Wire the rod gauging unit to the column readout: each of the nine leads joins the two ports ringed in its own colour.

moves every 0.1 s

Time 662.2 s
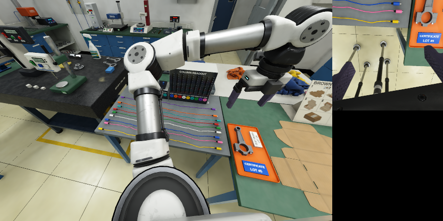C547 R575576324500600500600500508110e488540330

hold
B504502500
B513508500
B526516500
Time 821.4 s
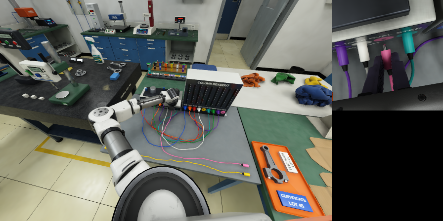C547 R517659399508591541598500482013e442591318

R502501511
R503500514
R503499516
R502499514e507498506
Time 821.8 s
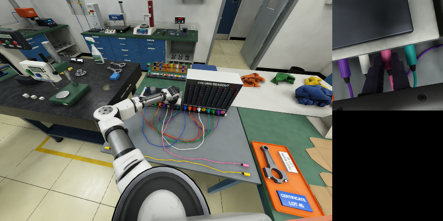C547 R518659404508592539598500481013e446591321

Re503497503
R500500505
R500500500
R500500499
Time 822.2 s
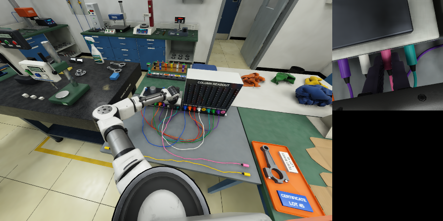C547 R518659403508591541598500481013e445590320

hold
hold
R500500500500500500511
hold
hold
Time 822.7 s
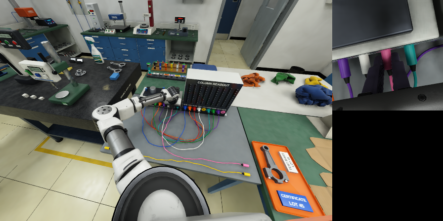C547 R518659403508591541598500481015e445590320

hold
hold
hold
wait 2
R499491494500502500500
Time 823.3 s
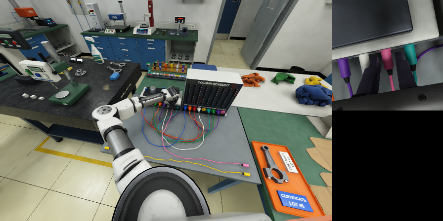C547 R518659403508591541598500481024e445590320

R499481486500505500500
R503472475500510500500e483482487
R509469466500513500500e483481486
R521477460500514500500e490486491
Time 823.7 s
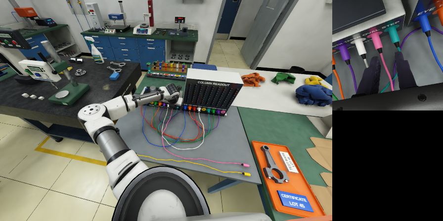C547 R520646391514590540594500466024e439584316

R533488457499515500500e498492498
R540497457499516500500e504497504
R541500458500515500500e506501506
R541502458500515499500e509504508
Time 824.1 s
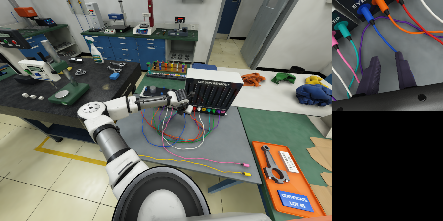C547 R534645375521591536586501448024e439582316

R541500459500515499500e513501511
R541502458499515500500e516502514
R541502458499515500500e520503516
R541501458500515500500e521500517
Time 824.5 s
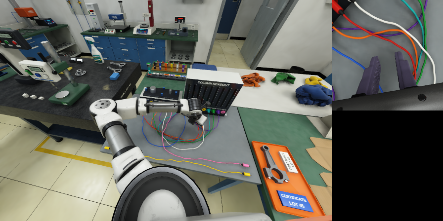C547 R554646354530591530570500429024e446583322

R540500458500514500500
R540500458500514500500
R541501458500515499500
R541502458500515500500e535504519
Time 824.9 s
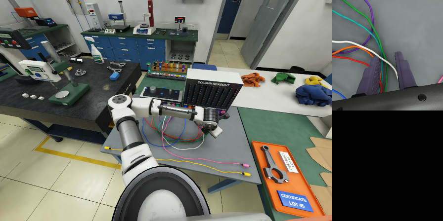C547 R571646336536590523553500415024e458585330

R540501458499515500500e540501519
R540501457499515500500e543502517
R540501457500515500500e545503516
R540500458500515499500e547502513
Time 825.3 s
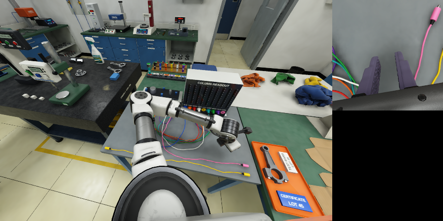C547 R586647320539591515536500407024e477586337

R540503458500515499500e549506510
R541507461500516500500e549507508
R539516466500516500500e547510504
R533524477500515500500
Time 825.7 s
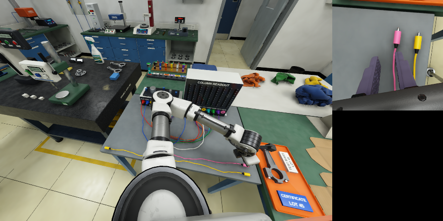C547 R603650303542591506513500401024e498589341

R526528488500513500500
R517524495500510499500
R509517498499506499500
R504508500
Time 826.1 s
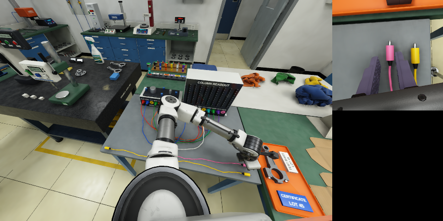C547 R612661299543590499498500400024e506594340

R501503500500501500500
hold
hold
R500501500500502500500
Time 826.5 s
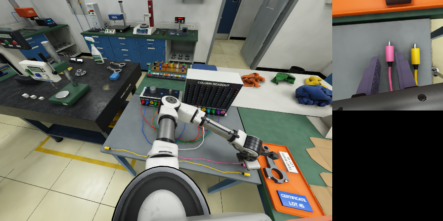C547 R612661299543590499497500400024e506595340

R501503500500505500500
R503506500500508500500
R504509499500511500500e504498500
R504513498500510500500
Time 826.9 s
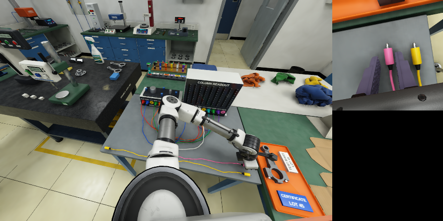C547 R613664299542590493484500401024e507594340

R503516499500507500500
R502514499
R502510499500501500500
R501505499
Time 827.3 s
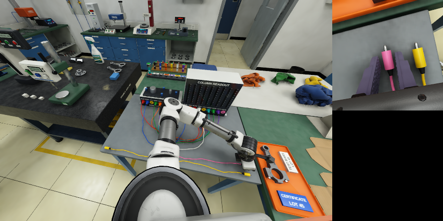C547 R614669298542591491479500402024e508597339

R500502500
hold
R499500500500500500475
hold
R500500500
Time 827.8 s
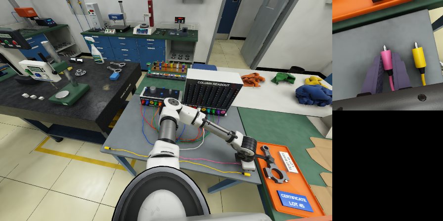C547 R614669298542590491479500402014e508597339

hold
hold
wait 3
R500490503500497500500
R500479508500493500500
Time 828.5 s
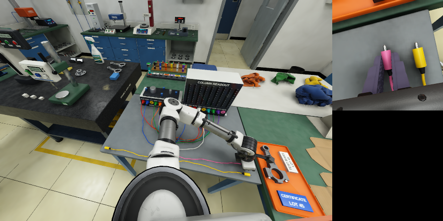C547 R614668299542590492481500402013e508597339

R499466514500488500500e495481503
R499458520500484500500e495476503
R498463526500481500500e494480502
R498475532500480500500e491486502
